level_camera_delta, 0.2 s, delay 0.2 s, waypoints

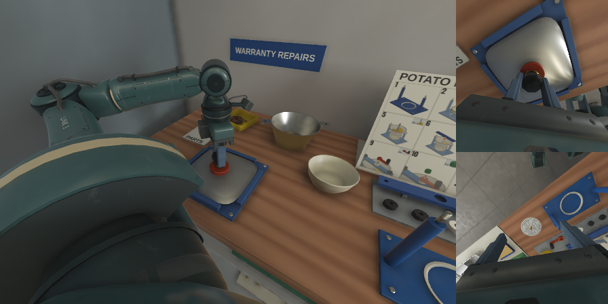R 478 135 -65, 0 100 0, -58 0 82, 110. L -25 318 390, 0 100 1, 31 1 -95, 37. Base. Head 55 38. Camera 1189, 0 61 79, 100 0 0

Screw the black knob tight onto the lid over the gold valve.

R499500500 L500501500500501500511 B500500500 E500500
